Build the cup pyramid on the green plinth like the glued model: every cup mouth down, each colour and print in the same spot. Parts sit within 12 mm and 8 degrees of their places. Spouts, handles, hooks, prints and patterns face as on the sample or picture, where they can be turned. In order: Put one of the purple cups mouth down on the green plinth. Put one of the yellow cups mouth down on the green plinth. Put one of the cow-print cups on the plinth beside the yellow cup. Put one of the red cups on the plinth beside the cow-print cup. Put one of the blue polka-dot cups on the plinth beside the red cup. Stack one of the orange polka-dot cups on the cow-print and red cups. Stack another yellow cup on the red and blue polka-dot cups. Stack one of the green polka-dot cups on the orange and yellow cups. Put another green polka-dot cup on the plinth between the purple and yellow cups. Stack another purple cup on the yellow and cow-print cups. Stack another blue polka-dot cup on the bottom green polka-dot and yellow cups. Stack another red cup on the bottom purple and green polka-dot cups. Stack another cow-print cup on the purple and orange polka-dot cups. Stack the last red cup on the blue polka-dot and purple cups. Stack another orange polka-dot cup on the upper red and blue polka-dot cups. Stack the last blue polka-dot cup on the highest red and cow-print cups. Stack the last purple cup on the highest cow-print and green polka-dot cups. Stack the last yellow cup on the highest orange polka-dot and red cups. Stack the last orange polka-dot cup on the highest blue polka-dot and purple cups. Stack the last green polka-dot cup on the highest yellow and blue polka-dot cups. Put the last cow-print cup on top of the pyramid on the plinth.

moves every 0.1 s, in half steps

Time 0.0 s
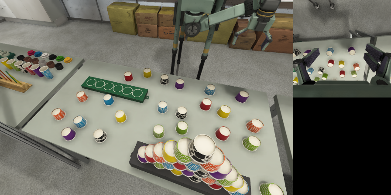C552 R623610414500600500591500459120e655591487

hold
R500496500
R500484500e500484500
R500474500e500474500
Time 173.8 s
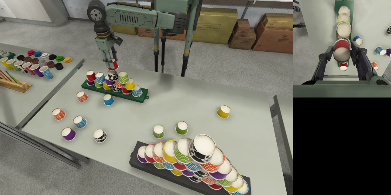C552 R444615404501600500466501406050e528581425

R425512522e433506505
R434520518e444510505
R445528513
R460540507
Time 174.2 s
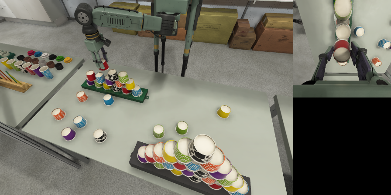C552 R430619408501600500466501406050e515582426

R474546504
R488550498
R495546498e507516491
R501532497
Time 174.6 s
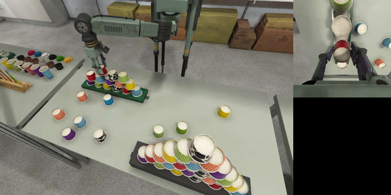C552 R427629408500600500466500406050e513587424

R500516500
R502506499
hold
hold
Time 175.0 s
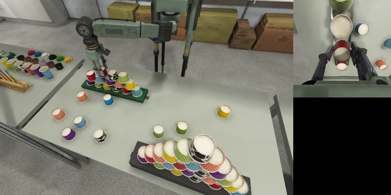C552 R427631408500600500466500406050e514588423

hold
R500510500
R500518500
R500520500
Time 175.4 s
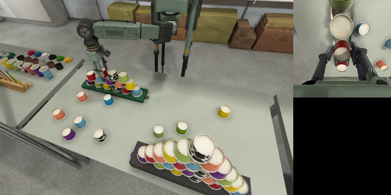C552 R427633408500600500466500406050e514589423

R500512500500500500512
hold
R500502500
hold
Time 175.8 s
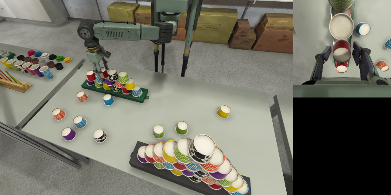C552 R427634408500600500466500406062e515589423

R500496500
R500476500
R500456500
R497448497e488476513
